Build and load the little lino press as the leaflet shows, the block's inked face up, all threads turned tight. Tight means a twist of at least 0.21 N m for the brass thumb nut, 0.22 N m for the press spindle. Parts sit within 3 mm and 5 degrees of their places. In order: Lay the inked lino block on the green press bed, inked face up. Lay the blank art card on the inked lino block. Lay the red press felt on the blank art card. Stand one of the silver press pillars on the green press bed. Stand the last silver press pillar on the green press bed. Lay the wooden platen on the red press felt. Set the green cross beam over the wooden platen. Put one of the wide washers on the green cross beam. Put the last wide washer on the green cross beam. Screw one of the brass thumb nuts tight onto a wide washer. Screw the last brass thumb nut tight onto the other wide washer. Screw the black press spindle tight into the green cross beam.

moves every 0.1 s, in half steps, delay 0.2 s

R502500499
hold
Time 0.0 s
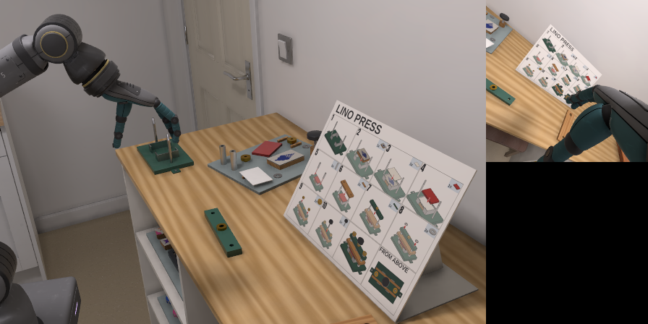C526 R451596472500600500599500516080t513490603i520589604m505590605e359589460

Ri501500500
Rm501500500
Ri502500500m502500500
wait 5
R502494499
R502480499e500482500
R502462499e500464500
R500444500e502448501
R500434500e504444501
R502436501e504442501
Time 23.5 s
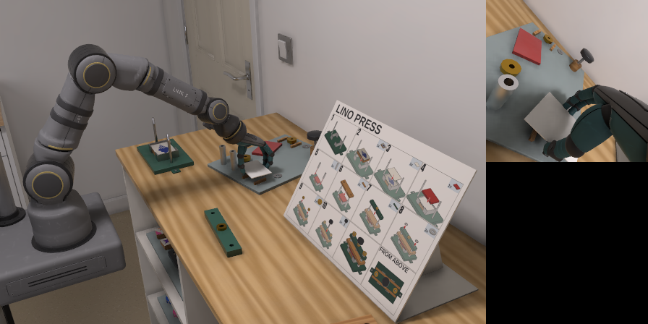C526 R494665587500600500591500542055t513506605i520573605m506573605e410579539

R354462534496500502500t500505500i500498500
R345478533495500504500
R347490534495500504500
R373504527
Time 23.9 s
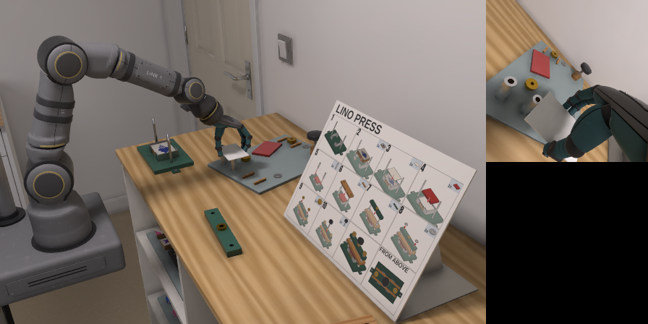C526 R475655592500600498591501542055t513506605i520573605m506573606e393574537

R413522519
R451530510t500504500
R478526505499500502500
Ri500499500
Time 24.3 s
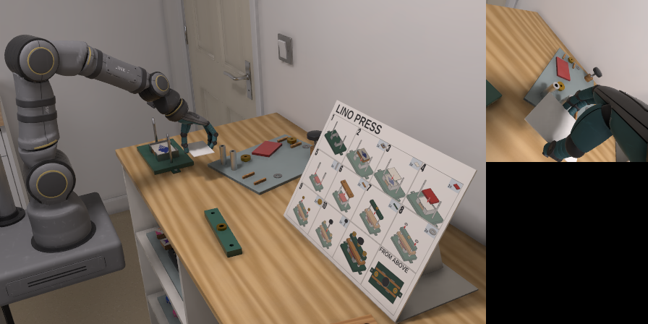C526 R456656596499600496591503541055t513506605i520573605m506573606e384573535

hold
hold
hold
hold
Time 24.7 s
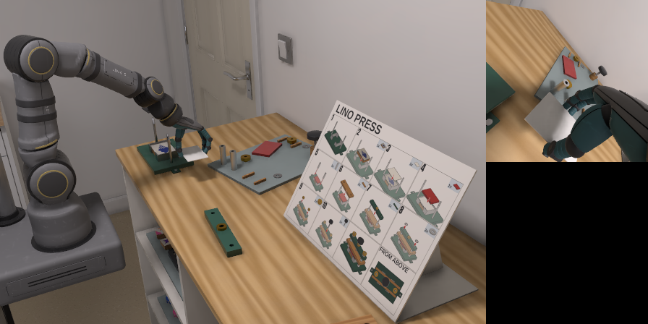C526 R454659597498600496591503541055t513505605i520573605m506573606e385573535

hold
B500501500
B504509500
B511522501
B517535501
B518540502
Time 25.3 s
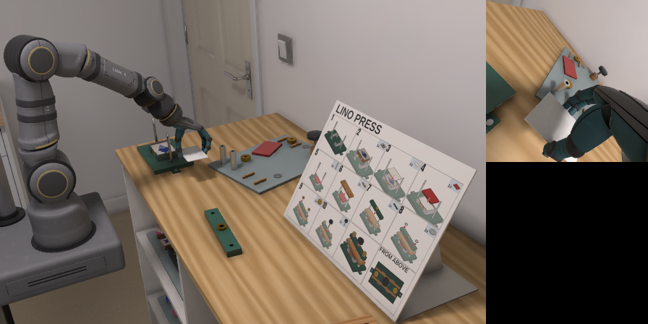C526 R454658600498600497591503542055t513505605i520573605m506573606e385573540

B516535501
B511523501
hold
hold
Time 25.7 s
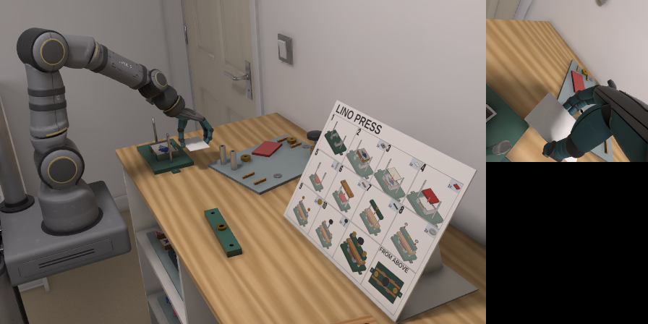C526 R453659617498600496591504542055t513505605i520573605m506573606e385573556

Rt501504500
hold
hold
hold
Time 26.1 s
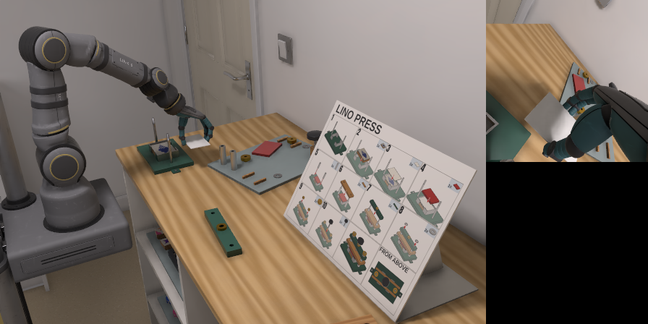C526 R454659617498600496591503542055t513505605i520573605m506573606e385573556

Rt500503500
Rm500498499
hold
hold
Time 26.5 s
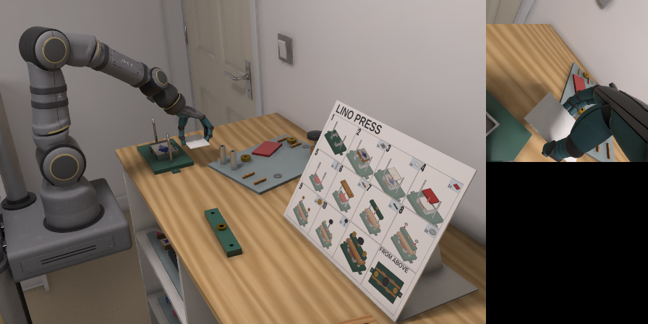C526 R454659617498600496591503542055t514505605i520573605m506573605e385573556

R497482498
R488464500t500504500
R470436507499500502500
R450420520496500502500
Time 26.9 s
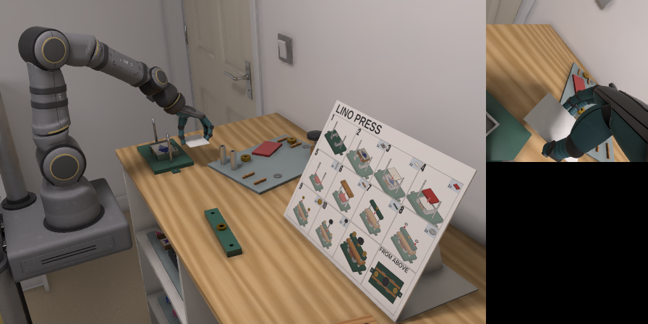C526 R453657617498600496591503542055t514505605i520573605m506573605e383572555

R425426548
R408450572495500504500t500503500
R399492585m500498500
R400532581495502504500
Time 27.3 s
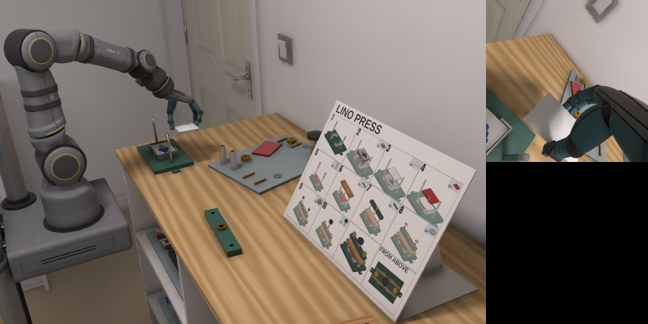C526 R441645625497600494591505542055t514505605i520573605m506573605e377572553

R418572555
R444594526
R468590506499500502500
R485570498t499503500
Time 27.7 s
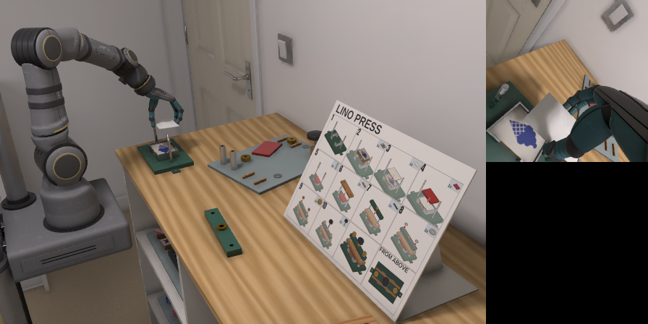C526 R429654634496600492591507541055t514505605i520573605m506573605e382573558

R495544497
R498526499
hold
hold
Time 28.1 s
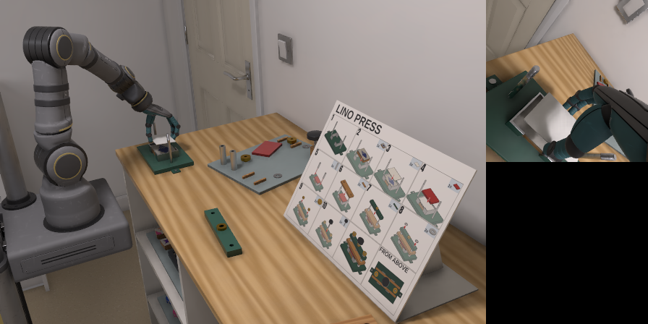C526 R427663634495600492591508541055t513505605i520573605m506573605e386573560

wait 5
R504500498
hold
hold
hold
R502510501502500501500
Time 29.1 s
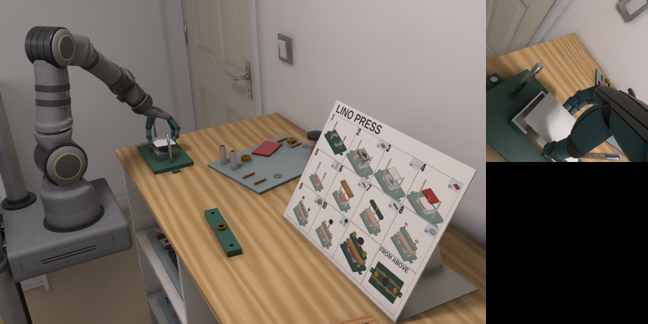C526 R427664634495600492591508541055t513505605i520573605m506573605e386573561

R500520504503498502500
R500524504
R501520503
R503514499502500501500
